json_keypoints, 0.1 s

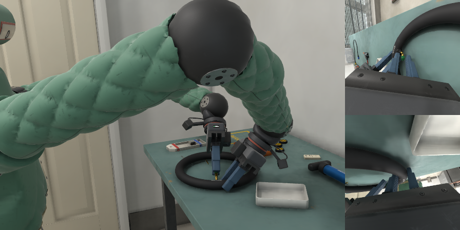R 656 -203 17, -63 14 -77, -22 -98 0, 24. L 650 -149 38, -27 -65 -71, 19 69 -70, 18. Camera 297 -999 426, 26 94 -24, 96 -28 -6
{"right": {"points": [731.1, -219.5, 109.2, 660.8, -181.0, 17.2, 651.1, -224.3, 17.2]}, "left": {"points": [683.1, -71.3, 123.3, 653.9, -135.8, 24.6, 646.6, -161.9, 51.1]}}

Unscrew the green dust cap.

{"right": {"points": [730.9, -219.6, 109.6, 658.0, -192.9, 17.6, 653.7, -212.5, 17.5]}, "left": {"points": [682.6, -70.7, 122.6, 660.8, -139.6, 25.0, 638.0, -157.1, 49.7]}}
